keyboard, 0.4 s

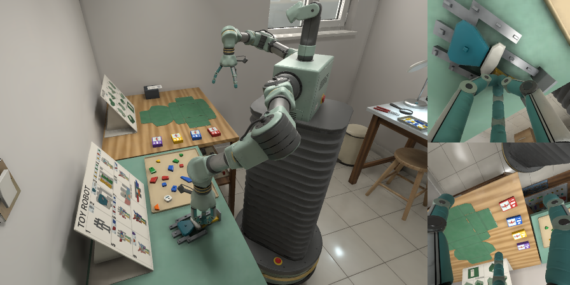R 76 438 1332, 0 100 0, -55 0 -83, 142, tips 0 -82 147, 71 41 147, -71 41 147. L -45 712 597, -1 100 0, -6 0 100, 0, tips 0 5 146, 5 -4 147, -5 -4 146. Base. Camera 748, -1 54 84, 100 1 0

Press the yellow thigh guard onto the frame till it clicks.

R> a2 s1 L> a2 r20 s1 z44 thumb 0 -3 -3 index -3 2 -5 middle 3 1 -5
